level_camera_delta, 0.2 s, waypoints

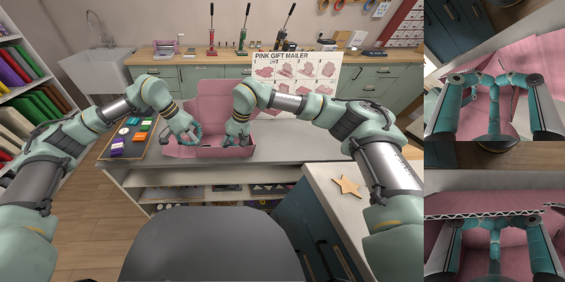R 83 434 397, -10 99 1, -88 -9 47, 0, tips 0 -7 128, 7 4 129, -6 5 128. L -53 391 378, 50 86 -6, -86 50 -6, 5, tips 0 11 132, 8 -4 132, -10 -5 132. Base. Head 0 45. Camera 1292, 0 71 71, 100 0 0

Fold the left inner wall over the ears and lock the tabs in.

R502511500499500500500t500501501i497498499m502497500 L529501497492500500502t500500500i501498501m500500500 B500500500
